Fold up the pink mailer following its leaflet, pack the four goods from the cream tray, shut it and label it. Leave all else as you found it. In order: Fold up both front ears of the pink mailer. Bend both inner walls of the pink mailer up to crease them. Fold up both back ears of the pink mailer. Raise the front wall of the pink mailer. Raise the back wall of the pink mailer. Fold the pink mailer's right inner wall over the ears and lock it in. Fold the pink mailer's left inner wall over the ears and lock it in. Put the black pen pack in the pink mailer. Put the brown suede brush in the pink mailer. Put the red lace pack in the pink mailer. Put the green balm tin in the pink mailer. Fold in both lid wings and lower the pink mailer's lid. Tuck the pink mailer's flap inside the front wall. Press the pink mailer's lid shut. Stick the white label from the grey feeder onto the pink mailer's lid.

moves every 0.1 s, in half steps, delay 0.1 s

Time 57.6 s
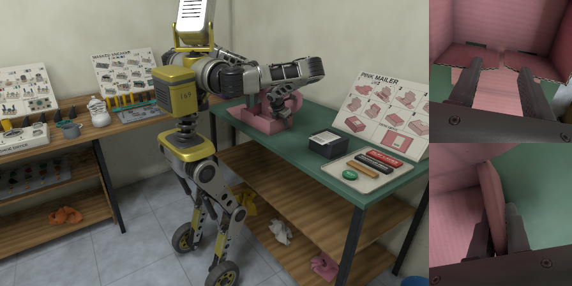C529 R579660565536590523554500416012e581570496 L541647609501600500413501451042e477568633

R504522499
R502532500498502500496
R502540500
R502548500
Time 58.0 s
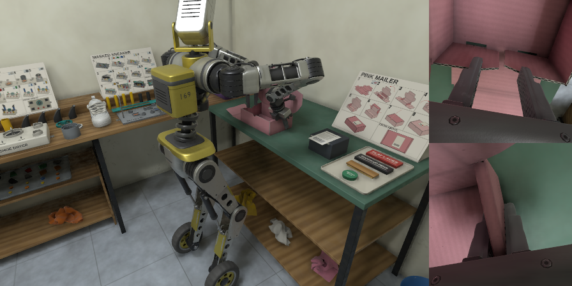C529 R579661565537590523553500415011e581571497 L541647609501600501413502451042e477568633

hold
R502542502
R502542502502498498497
hold
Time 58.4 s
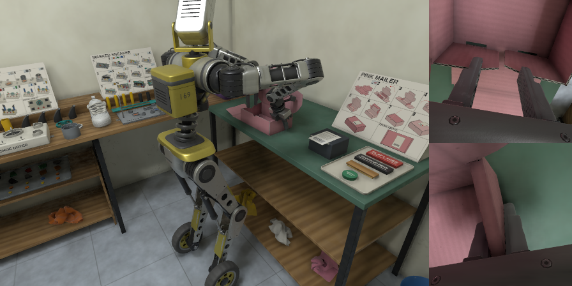C529 R579662565535591522553500415010e581572497 L541647609502600501413502451042e477568633

hold
R502546502502498498495
R502550502
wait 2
R503548504
R503546504502498498509
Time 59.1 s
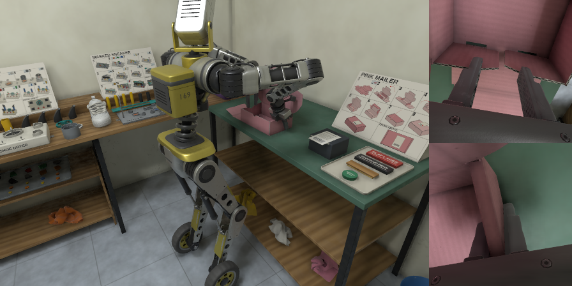C529 R579662564535591522553500415009e581572497 L541647609502600501413502451042e477568633

hold
hold
R502544502502500498500 L498522502
hold
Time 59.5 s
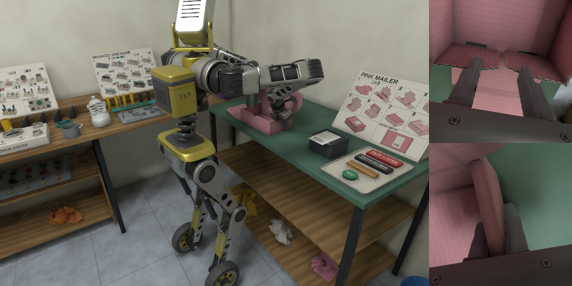C529 R579662565535591522553500416010e581572496 L541647609502600501413502451042e477568633

hold
L495484507
R504542501502500498492 L489454514499492504500
L475456537500460500500
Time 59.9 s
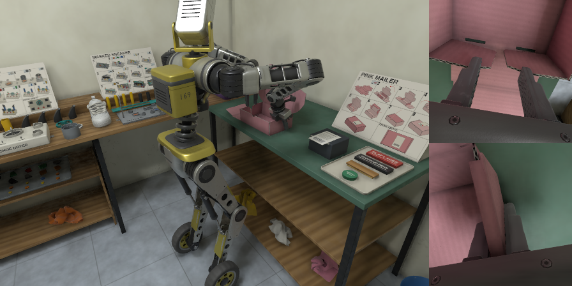C529 R579662564534592522553500415010e581572496 L540643609500600500413501450044e476568633

R503504504500498500497 L507526497500506500500
hold
R507504503504500497500
hold
